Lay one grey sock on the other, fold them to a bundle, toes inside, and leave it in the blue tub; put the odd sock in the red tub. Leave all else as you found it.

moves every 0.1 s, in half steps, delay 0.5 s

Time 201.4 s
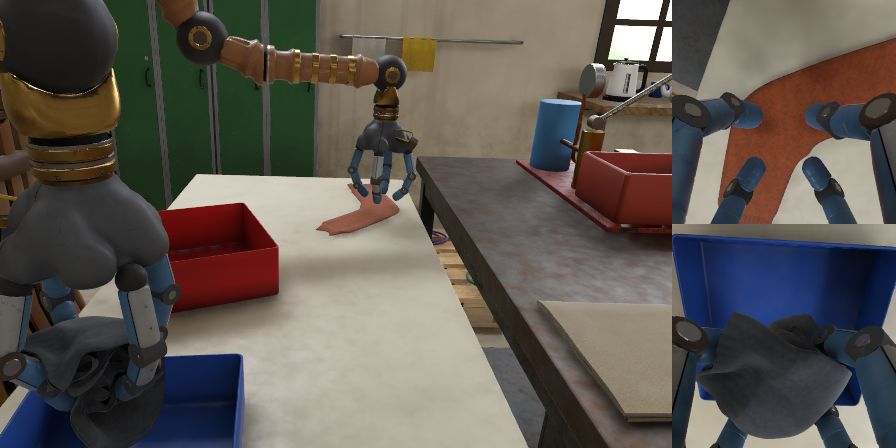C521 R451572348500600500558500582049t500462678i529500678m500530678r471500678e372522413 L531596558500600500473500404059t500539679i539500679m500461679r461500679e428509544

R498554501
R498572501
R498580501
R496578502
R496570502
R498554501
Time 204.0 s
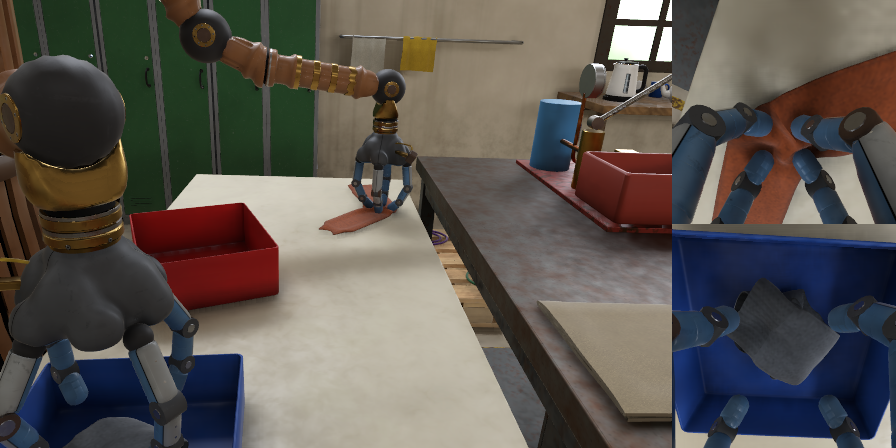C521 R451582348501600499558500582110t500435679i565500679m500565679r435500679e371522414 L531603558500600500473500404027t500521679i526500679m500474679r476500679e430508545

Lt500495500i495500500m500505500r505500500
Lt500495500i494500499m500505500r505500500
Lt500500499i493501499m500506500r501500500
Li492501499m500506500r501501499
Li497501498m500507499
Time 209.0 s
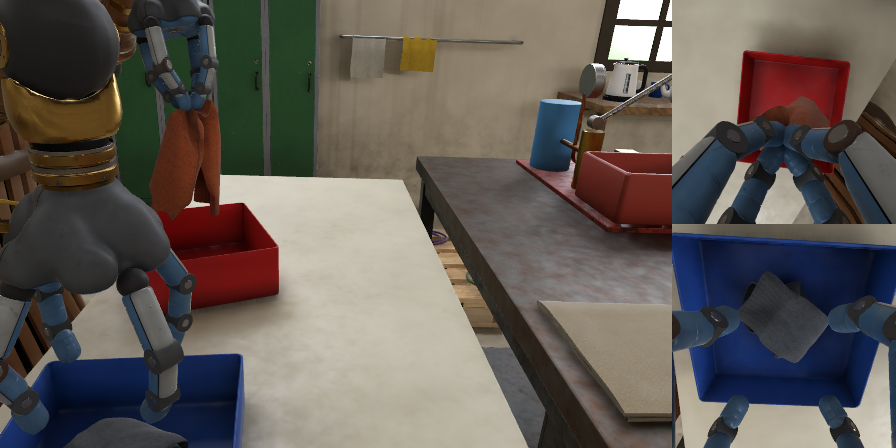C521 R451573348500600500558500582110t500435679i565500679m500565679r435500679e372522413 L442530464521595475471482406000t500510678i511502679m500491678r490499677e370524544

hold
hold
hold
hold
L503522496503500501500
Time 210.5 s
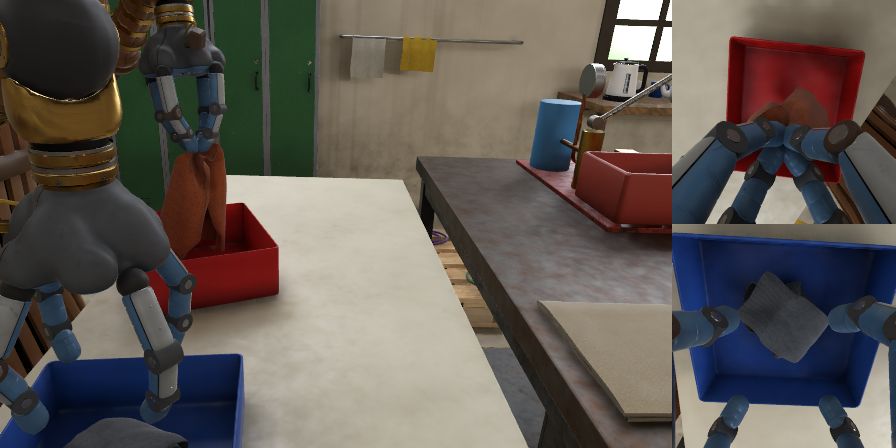C521 R451573348500600500558500582110t500435679i565500679m500565679r435500679e372522413 L444551461512598486473490404000t500510678i511502679m500491678r490499677e372524542

L498582501504500503500
L496574502501500502500
L497564504
L499548503
L499534503
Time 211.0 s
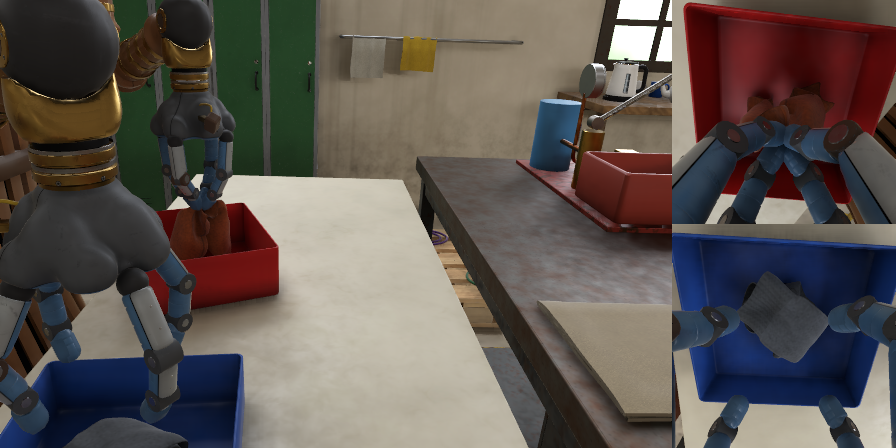C521 R451573348500600500558500582110t500435679i565500679m500565679r435500679e372522413 L444576461501600499473499404000t500510678i511502679m500491678r490499677e375524540

L498518501
hold
hold
L499498503
hold
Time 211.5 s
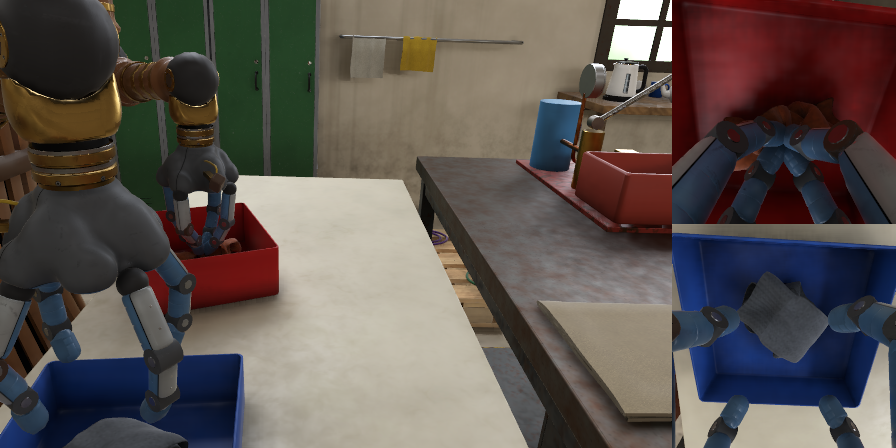C521 R451573348500600500558500582110t500435679i565500679m500565679r435500679e372522413 L444594461500600500473500404000t500510678i511502679m500491678r490499677e375524540

hold
Lt500473480i460498466m500538468r536501470
Lt500486488i474498479m500523480r523501481
Lt500510498i504498494m499493497r494501496
Lt500523501i524498499m500470502r473501501
Lt500528503i530497502m500469503r470500504
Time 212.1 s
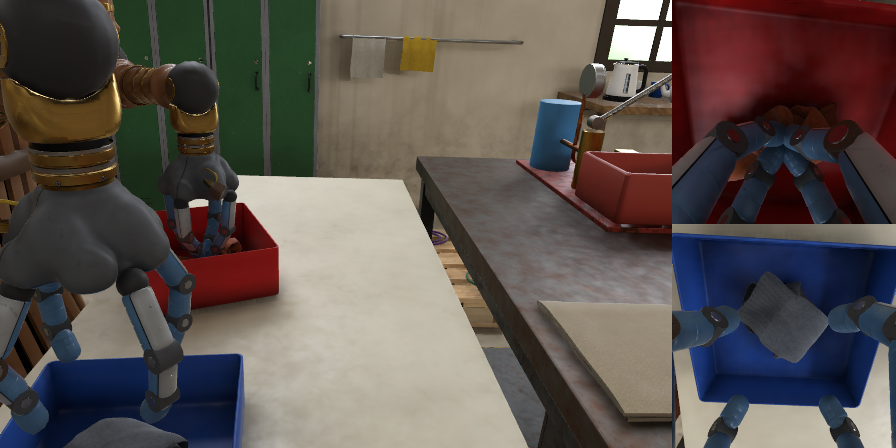C521 R451573348500600500558500582110t500435679i565500679m500565679r435500679e372522413 L444595461500600500473500404000t500510678i511502679m501491678r490499677e375524540

Lt500521502i526498504m500474503
Lt500509501i512499502m500490501r490500502
Lt500502500i502500500r498500500
Li499500500m500501500
L498496501t500499500m500501500
L498490501
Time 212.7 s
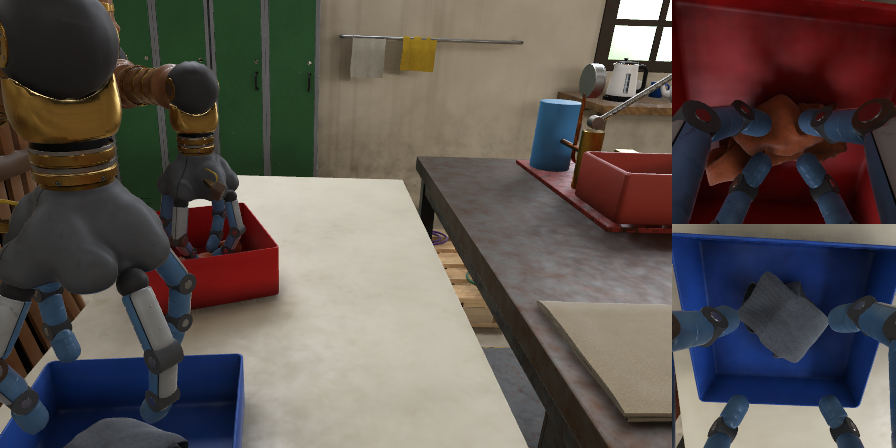C521 R451573348500600500558500582110t500435679i565500679m500565679r435500679e372522413 L444595461500600500473500404056t500538679i538500678m500462678r462500679e375524540

L499474503
L497456504
L497436504
L498422501
L498426501
L498440501
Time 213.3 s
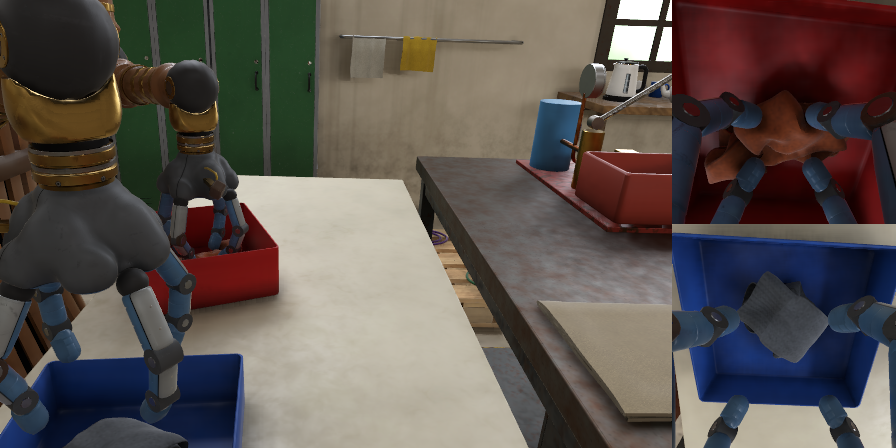C521 R451573348500600500558500582110t500435679i565500679m500565679r435500679e372522413 L444594461500600500473500404060t500540679i540500679m500460679r460500679e375524540

L499466503
hold
hold
L498500501
hold
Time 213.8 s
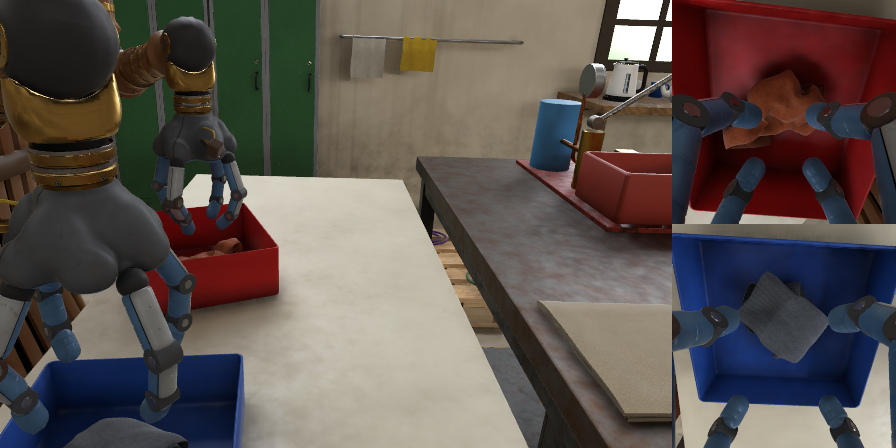C521 R451573348500600500558500582110t500435679i565500679m500565679r435500679e372522413 L444576462500600499473499404060t500540679i540500679m500460679r460500679e376524539

hold
hold
hold
hold
hold
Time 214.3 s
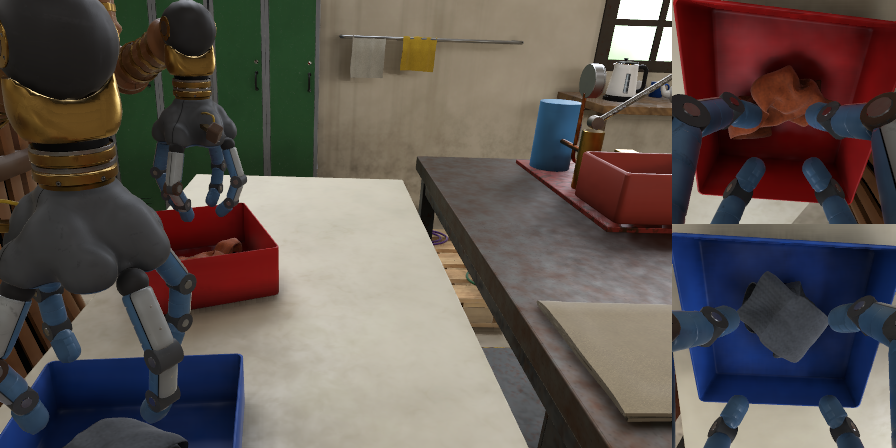C521 R451573348500600500558500582110t500435679i565500679m500565679r435500679e372522413 L444573461500600500473500404060t500540679i540500679m500460679r460500679e376524539

hold
hold
hold
hold
hold
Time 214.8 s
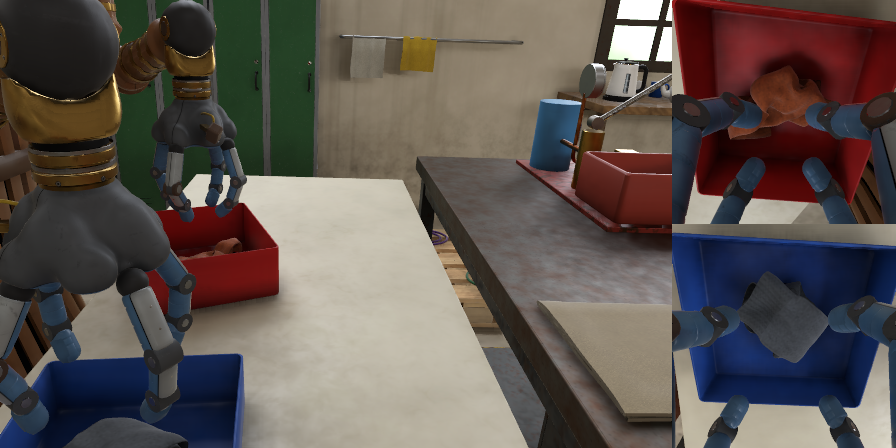C521 R451573348500600500558500582110t500435679i565500679m500565679r435500679e372522413 L444573461500600500473500404060t500540679i540500679m500460679r460500679e376524539

hold
hold
hold
hold
hold
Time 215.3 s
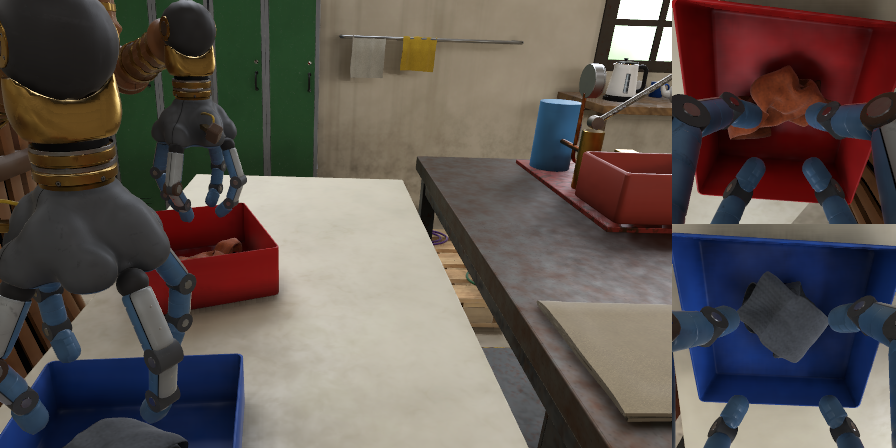C521 R451573348500600500558500582110t500435679i565500679m500565679r435500679e372522413 L444573461500600500473500404060t500540679i540500679m500460679r460500679e376524539

done
